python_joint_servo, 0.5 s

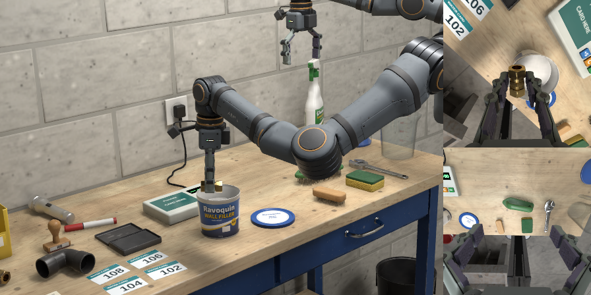R joints 103 -24 3 5 -105 24, 627 33 1251, -1 0 -100, 0 -100 0, 106. L joints 18 56 90 54 -105 -128, 479 498 1047, 5 3 -100, 79 -61 2, 29. Torso joints 818. Camera -772 1432 1643, 75 -59 -31, -63 -78 -5
right.servo_j([1.791, -0.410, 0.053, 0.092, -1.828, 0.426])
right.gripper.move(0.106)
left.servo_j([0.318, 0.981, 1.569, 0.948, -1.830, -2.240])
left.gripper.move(0.029)
torso.move(0.818)

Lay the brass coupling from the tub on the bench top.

right.servo_j([1.786, -0.409, 0.062, 0.090, -1.831, 0.424])
left.servo_j([0.136, 1.120, 1.355, 1.102, -1.612, -2.429])
left.gripper.move(0.018)
